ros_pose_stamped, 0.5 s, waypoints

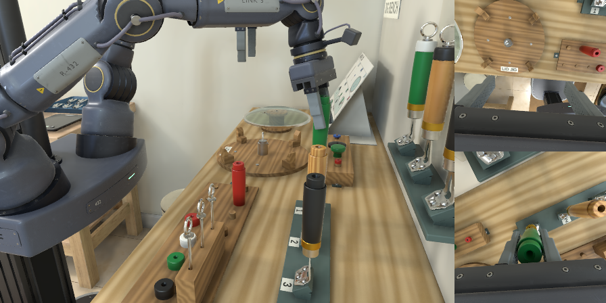R 636 62 217, 26 -10 -96, -34 -94 0, 30. L 428 295 321, 0 0 -100, 0 -100 0, 110. Base. Camera 637 -640 421, -26 89 -37, 96 27 -3
right_pose: {position: {x: 0.6360, y: 0.0623, z: 0.2170}, orientation: {x: 0.975, y: -0.171, z: 0.139, w: 0.026}}
right_gripper: {position: 0.0305}
left_pose: {position: {x: 0.4276, y: 0.2947, z: 0.3206}, orientation: {x: 1.000, y: 0.000, z: 0.000, w: 0.001}}
left_gripper: {position: 0.1100}
base: {forward: 0.0000, left: 0.0000, turn_left: 0.000}

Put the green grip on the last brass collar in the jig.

right_pose: {position: {x: 0.6364, y: 0.0613, z: 0.1656}, orientation: {x: 0.975, y: -0.171, z: 0.139, w: 0.026}}
right_gripper: {position: 0.0005}
left_pose: {position: {x: 0.4279, y: 0.2946, z: 0.3205}, orientation: {x: 1.000, y: 0.000, z: 0.001, w: 0.000}}
base: {forward: -0.0001, left: -0.0001, turn_left: 0.000}
